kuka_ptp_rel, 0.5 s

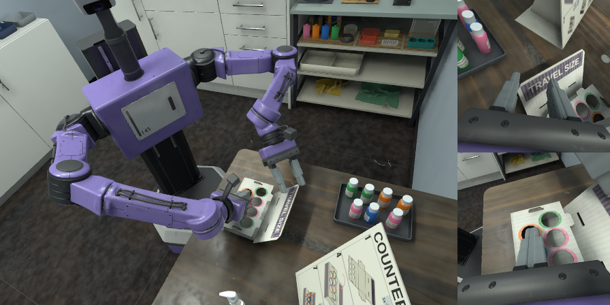R joints 107 15 58 70 11 -72 108, 524 63 61, -31 71 -63, 91 41 1, 0. L joints 82 56 103 114 33 72 33, 610 168 107, 74 -20 -65, -21 -98 5, 45. Torso joints 553. Base. Camera 943 -143 777, -61 28 -74, 57 81 -17

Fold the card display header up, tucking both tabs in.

R: PTP_REL {A1 0.02, A2 -0.05, A3 -0.01, A4 0.00, A5 -0.01, A6 0.03, A7 0.03}
R: GRIP(0.5)
L: PTP_REL {A1 -3.95, A2 9.09, A3 0.66, A4 -1.03, A5 13.44, A6 -14.20, A7 -14.04}
L: GRIP(0.2)
SET_base({forward 0.0, left 0.0, turn_left -0.04})
